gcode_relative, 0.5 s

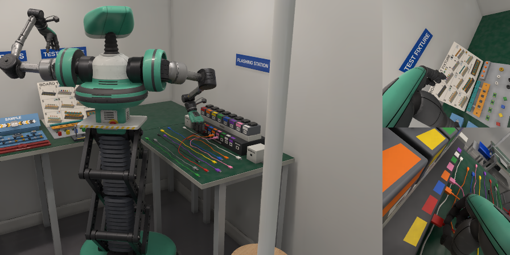R 402 -365 28, 1 0 -100, -80 -60 0, 0, tips 16 41 107, 19 54 109, 7 45 63, -10 43 56, -22 42 51. L 370 468 510, 0 0 -100, -100 0 0, 96, tips 15 12 123, 21 -106 124, 4 -106 125, -13 -107 122, -28 -104 102. Base. Camera -1636 -569 763, 94 12 -32, 12 -99 0

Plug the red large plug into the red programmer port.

T1 G91 G1 X6.9 Y-6.0 Z0.7
